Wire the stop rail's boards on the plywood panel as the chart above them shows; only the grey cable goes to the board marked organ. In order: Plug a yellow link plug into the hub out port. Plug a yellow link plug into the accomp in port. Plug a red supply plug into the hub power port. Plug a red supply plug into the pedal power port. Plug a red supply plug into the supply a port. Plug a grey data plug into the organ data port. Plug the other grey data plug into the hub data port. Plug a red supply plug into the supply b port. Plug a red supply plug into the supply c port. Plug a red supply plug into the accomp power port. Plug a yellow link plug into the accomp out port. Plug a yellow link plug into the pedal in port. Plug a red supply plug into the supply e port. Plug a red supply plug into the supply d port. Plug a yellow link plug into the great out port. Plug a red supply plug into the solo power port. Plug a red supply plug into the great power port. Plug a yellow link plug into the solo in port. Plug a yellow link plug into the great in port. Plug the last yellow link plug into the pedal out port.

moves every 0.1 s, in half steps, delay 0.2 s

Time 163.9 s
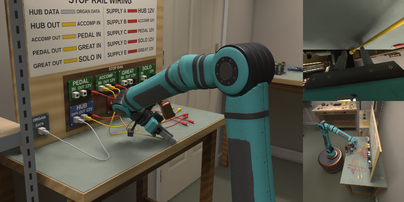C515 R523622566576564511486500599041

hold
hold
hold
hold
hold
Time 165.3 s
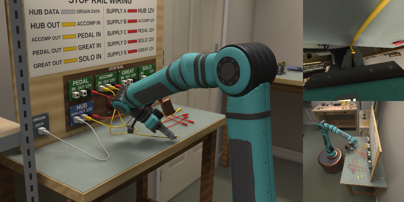C515 R523619566576564511486500599012

R501478496
R499458494500498500500
R494438485500486502500
R485430476500474502500
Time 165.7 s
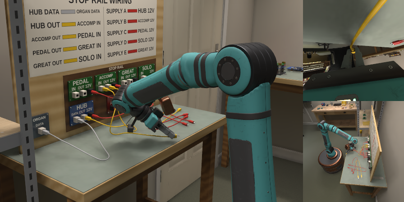C515 R523618566576564511486500599012

R478432470500460502500
R471438470500454500500
R463446474500448500500
R459450479500448500500
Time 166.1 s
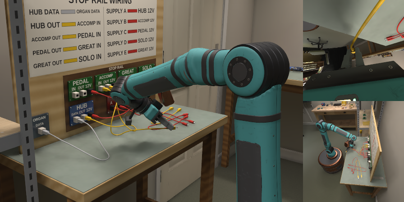C515 R521608563573565521473500596012

R453450482501446503500
R450450485501446503500
R448452487501446503500
R447452489499446502500
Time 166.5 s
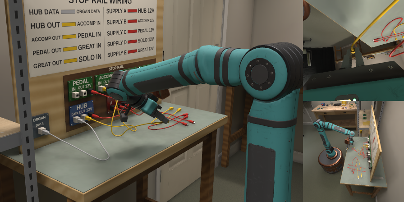C515 R514600560565565540447500585012

R446454491499446502500
R444452490499446501500
R442454492500446503500
R441454492500448503500
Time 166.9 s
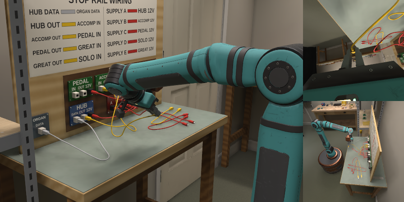C515 R506593559551566556426500567012

R440456492500448503500
R437456494500446500500
R436458495500446500500
R433460497500446500500
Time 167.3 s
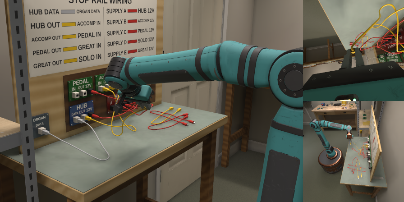C515 R497587558533566567410500544012

R432464499499446503500
R430468501499446502500
R429472504498446502500
R428476505498446502500
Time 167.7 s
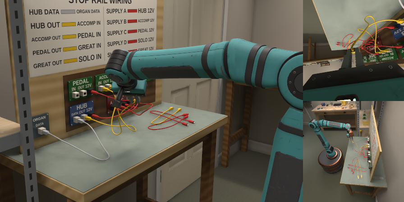C515 R486581557513567573401501516012

R426478508500446502500
R426482509500446502500
R427486512500446502500
R427490515498446500500
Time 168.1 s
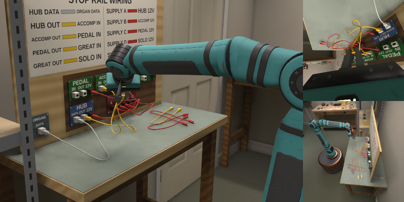C515 R475577558491567573401500488012

R427494516498448500500
R428496517499448502500
R429498518499446502500
R432502519499446502500
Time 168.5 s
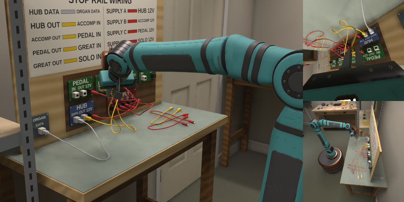C515 R463576561472568567408501461012

R433508522499446502500
R432510523500448500500
R435516526500454500500
R438518528500462500500
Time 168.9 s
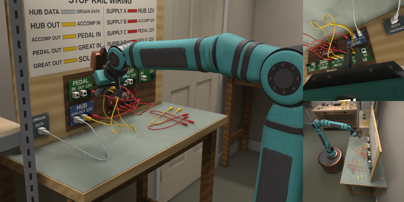C515 R453577564454568556423500436012

R446518528500474500500
R458518525
R473512515
hold
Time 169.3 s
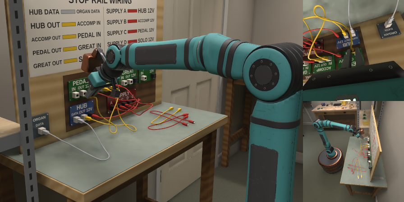C515 R443580568444569546437500423012

R496500501
hold
hold
R489498506501500502500
R480498513
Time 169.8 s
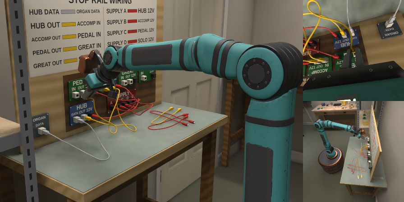C515 R441582570443569545438500422012

R475498517
R477498519
R481496515
R484496512
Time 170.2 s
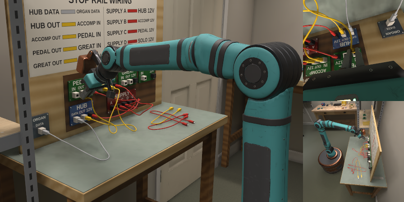C515 R438582572443568545438500422012

R485498510
R486498508501500502500
R485498510
R485498510502498503500
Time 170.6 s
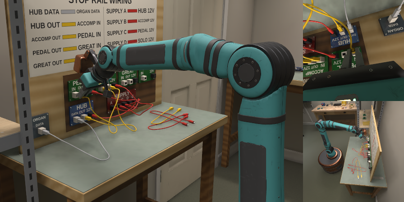C515 R435582574443568545438500422012

R486500511
R486500511
R489500509501500504500
R491500507
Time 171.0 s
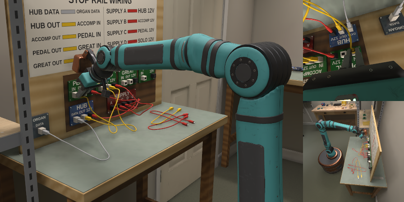C515 R434582575442568545438500421012

R498498501
R505498496500500500500
R506498495
hold
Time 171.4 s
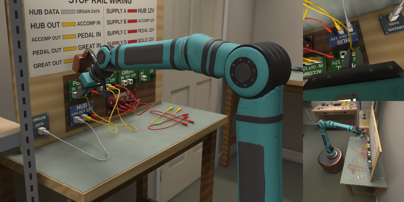C515 R434582575442568545438499421012

hold
hold
R503498495499500498518
hold
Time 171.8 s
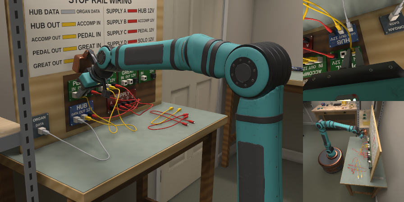C515 R434582575442567545438499421012

hold
hold
R505496496
R517488486
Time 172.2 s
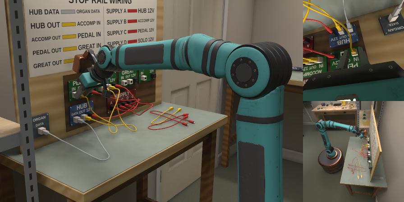C515 R434582574442568545438499421030

R536478472
R557468453501492502500
R573466438501482502500
R572470436501470502500
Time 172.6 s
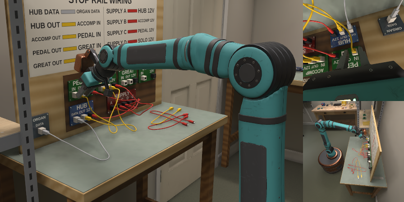C515 R437580573442568545438499421030

R565474440501458502500
R556480443501450502500
R550484444501446502500
R551484442501446502500
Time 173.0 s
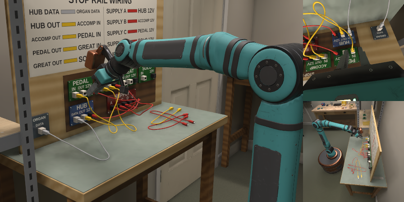C515 R448576563435567536452500412030

R552486443501444502500
R552486442501444502500
R553486441501444502500
R552488442498444502500
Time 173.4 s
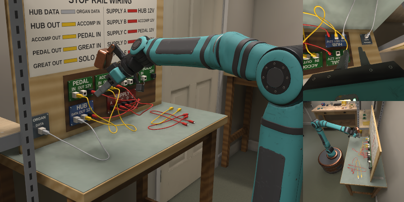C515 R455574555427567516479500402030

R554490442498444502500
R554492442498444502500
R556492440500444502500
R557492440500444502500
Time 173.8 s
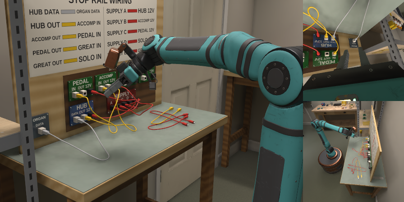C515 R463573546425566494508500400030

R558492440500444500500
R557492441498444499500
R558492442498446499500
R554494445498448499500
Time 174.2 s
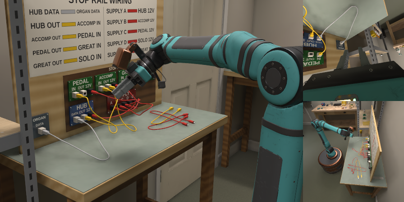C515 R472572537429565473536501407030

R551494450497454501500
R544496459498462499500
R536496466498472499500
R523496477498482499500
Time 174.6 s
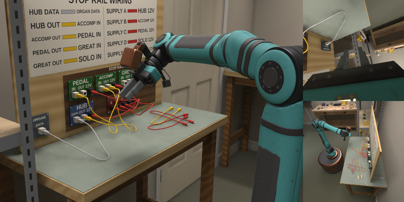C515 R480571529438564455560501420030

hold
hold
hold
hold
